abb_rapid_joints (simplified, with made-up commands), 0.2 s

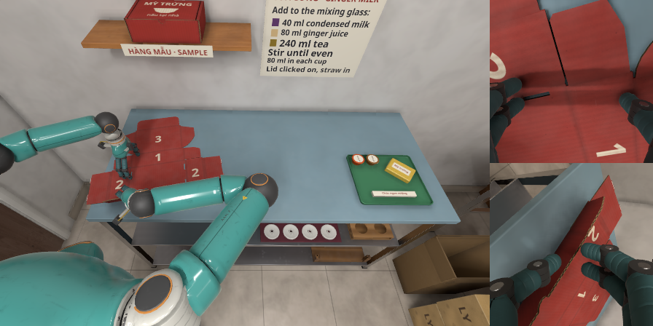R joints 88 53 -77 138 39 -62 52, 385 27 93, 39 54 -74, 30 68 66, 20, tips 0 -19 145, 12 18 146, -12 18 146. L joints 95 42 -77 72 88 -80 -131, 579 121 18, -1 -1 -100, 100 -1 -1, 101, tips 0 60 145, 12 -59 146, -12 -58 147. Torso joints 436. Base. Camera 26 -367 833, 60 3 -80, 7 -100 2
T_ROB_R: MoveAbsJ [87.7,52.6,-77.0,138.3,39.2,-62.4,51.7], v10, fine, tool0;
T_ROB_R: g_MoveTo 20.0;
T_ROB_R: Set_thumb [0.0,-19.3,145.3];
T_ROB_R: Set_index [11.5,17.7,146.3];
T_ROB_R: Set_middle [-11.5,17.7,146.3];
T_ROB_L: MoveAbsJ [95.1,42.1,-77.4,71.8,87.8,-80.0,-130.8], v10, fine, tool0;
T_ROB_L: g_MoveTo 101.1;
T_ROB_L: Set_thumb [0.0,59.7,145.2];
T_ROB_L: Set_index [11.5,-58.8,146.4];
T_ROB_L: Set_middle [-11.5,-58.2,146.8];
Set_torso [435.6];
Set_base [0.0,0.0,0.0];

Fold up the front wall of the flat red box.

T_ROB_R: MoveAbsJ [87.9,52.7,-77.0,137.7,39.5,-62.0,51.3], v20, fine, tool0;
T_ROB_R: g_MoveTo 31.2;
T_ROB_R: Set_thumb [0.0,-28.3,145.3];
T_ROB_R: Set_index [11.5,26.7,146.3];
T_ROB_R: Set_middle [-11.5,26.7,146.3];
T_ROB_L: MoveAbsJ [94.6,42.0,-77.8,72.4,87.1,-79.3,-130.5], v40, fine, tool0;
T_ROB_L: g_MoveTo 96.6;
T_ROB_L: Set_thumb [0.0,58.0,146.2];
T_ROB_L: Set_index [11.5,-52.7,147.4];
T_ROB_L: Set_middle [-11.5,-59.8,147.7];
Set_torso [434.6];
Set_base [-0.2,-0.1,0.0];
